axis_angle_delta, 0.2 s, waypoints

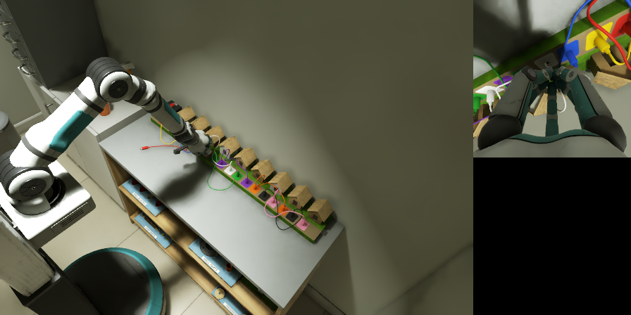R 711 -52 71, 53 7 -84, 83 17 54, 11, tips 0 -14 147, 13 -4 147, 8 11 146, -8 11 147, -13 -4 147. Base. Camera 15 -776 1203, 51 39 -77, 66 -75 6

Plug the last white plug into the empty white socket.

position: 0.5 0.3 -0.2; rotation: -0.84 0.26 -0.48 0.1; gripper: 0.8; thumb: 0.0 0.0 0.0; index: 0.0 0.0 0.0; middle: -0.4 -0.1 0.0; ring: 0.4 -0.1 -0.1; little: 0.0 0.0 0.0
base: 0.0 0.0 0.0
